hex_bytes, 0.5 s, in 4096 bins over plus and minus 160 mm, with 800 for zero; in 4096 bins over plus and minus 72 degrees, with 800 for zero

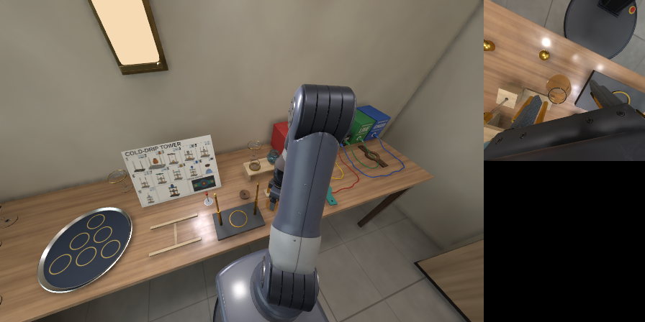R 161 686 416, 0 100 -1, -52 -1 -86, 96. Base. Camera 803, 0 72 69, 100 0 0

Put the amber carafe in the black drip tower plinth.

73A7008508007FF90A1F8800800800
